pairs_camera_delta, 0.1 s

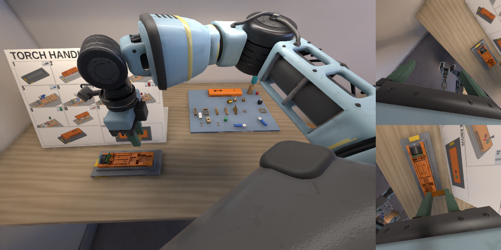R -141 33 393, 1 67 74, -3 -74 67, 31. L -416 84 122, 0 67 74, 83 -42 38, 110. Base. Head -34 48. Camera 412, 0 -67 -74

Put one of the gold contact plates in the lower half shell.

R: position x=-53 y=+19 z=-13 rotation rx=+0.1 ry=-0.3 rz=+0.2 grip=-9 | L: position x=+0 y=+1 z=+0 | base forward=+0 left=+0 turn_left=+0.0
